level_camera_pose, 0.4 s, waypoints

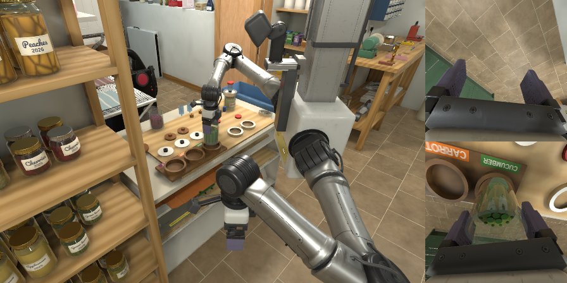R -7 611 1044, 0 100 0, 37 0 93, 80. L 56 533 407, 0 100 0, 4 0 100, 94. Base. Camera 756, 0 56 83, 100 0 0
R498653511500600500537500593080 L514633352500600500504500600094 B500500500

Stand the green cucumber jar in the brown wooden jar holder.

R499652509499600500537500593066
